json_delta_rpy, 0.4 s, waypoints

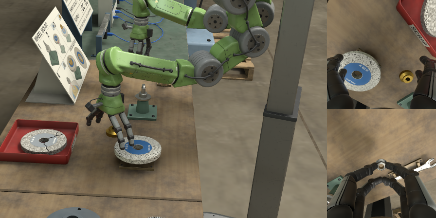R 494 -163 122, 0 0 -100, -20 -98 0, 14, tips 18 -15 146, 18 16 146, -18 7 142, -18 -4 143. L 390 412 80, 1 1 -100, 85 -52 1, 126, tips 19 90 136, 18 -90 136, -18 -90 136, -18 90 136. Base. Camera -144 1710 895, 24 -86 -45, -95 -29 6

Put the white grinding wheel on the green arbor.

{"right": {"position": {"x": -0.2, "y": -0.4, "z": 0.2}, "rotation": {"roll": 0.0, "pitch": -0.1, "yaw": 0.0}, "grip": 0.00, "thumb": {"thumb_x": 0.2, "thumb_y": 14.0, "thumb_z": -5.8}, "index": {"index_x": -2.0, "index_y": -25.0, "index_z": -13.0}, "middle": {"middle_x": 0.0, "middle_y": -11.8, "middle_z": -5.8}, "ring": {"ring_x": 0.0, "ring_y": 12.3, "ring_z": -6.1}}, "left": {"position": {"x": -65.0, "y": -4.9, "z": 9.6}, "rotation": {"roll": -0.1, "pitch": -0.1, "yaw": -0.2}, "index": {"index_x": 0.0, "index_y": 0.0, "index_z": -0.1}, "middle": {"middle_x": 0.0, "middle_y": 0.0, "middle_z": -0.1}, "ring": {"ring_x": 0.0, "ring_y": 0.3, "ring_z": -0.2}}, "base": {"forward": -0.1, "left": 0.0, "turn_left": 0.0}}
